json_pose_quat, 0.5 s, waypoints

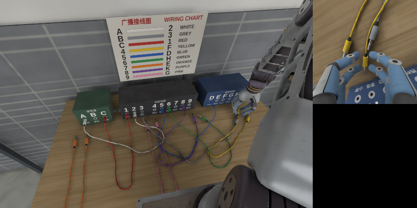R 685 -375 27, -3 2 -100, 37 93 0, 20, tips 19 -18 146, 18 18 147, -18 17 146, -18 -17 146. Base. Head -10 47. Camera 251 176 637, 67 -12 -73, -17 -99 0
{"arm": {"position": [0.685, -0.375, 0.027], "rotation": [0.015, -0.188, -0.982, -0.005], "gripper": 0.020, "thumb": [0.019, -0.018, 0.146], "index": [0.018, 0.018, 0.147], "middle": [-0.018, 0.017, 0.146], "ring": [-0.018, -0.017, 0.146]}, "base": [0.000, 0.000, 0.000], "head": [-0.171, 0.816]}

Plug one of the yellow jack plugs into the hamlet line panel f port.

{"arm": {"position": [0.673, -0.371, 0.033], "rotation": [0.028, -0.189, -0.982, -0.006], "gripper": 0.021, "index": [0.018, 0.018, 0.146], "middle": [-0.018, 0.018, 0.146], "ring": [-0.018, -0.018, 0.146]}}
